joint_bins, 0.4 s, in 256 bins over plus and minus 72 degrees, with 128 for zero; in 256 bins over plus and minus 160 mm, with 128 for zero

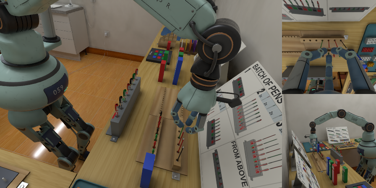R joints 12 52 57 1 64 108, 630 -136 925, 0 0 -100, -50 -86 0, 13, tips 0 -14 147, 13 7 147, -13 7 147. Torso joints 287. Base. Camera 548 -459 1270, -15 77 -62, 97 24 6

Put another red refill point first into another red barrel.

128 132 128 128 124 128 24 128 128 128 128 128 128 128 128 128 128 128 128 128
